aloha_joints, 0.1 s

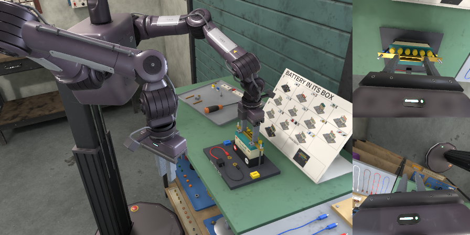R joints 5 131 -14 121 -61 31 62, 355 -431 293, 0 1 -100, -87 50 1, 21. L joints 97 -4 -119 56 -68 22 3, 570 -10 135, -1 0 -100, 51 -86 0, 68. Torso joints 840. Base. Camera 531 -984 814, -21 83 -52, 98 19 -8
[1.685, -0.067, -2.081, 0.970, -1.191, 0.388, 0.044, 0.62, 0.090, 2.292, -0.239, 2.110, -1.064, 0.548, 1.083, 0.19, 0.840, 0.000, 0.000, 0.000]

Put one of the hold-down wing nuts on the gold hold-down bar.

[1.727, 0.003, -2.035, 1.058, -1.231, 0.367, 0.106, 0.37, 0.094, 2.293, -0.239, 2.113, -1.064, 0.548, 1.085, 0.19, 0.840, 0.000, 0.000, 0.000]
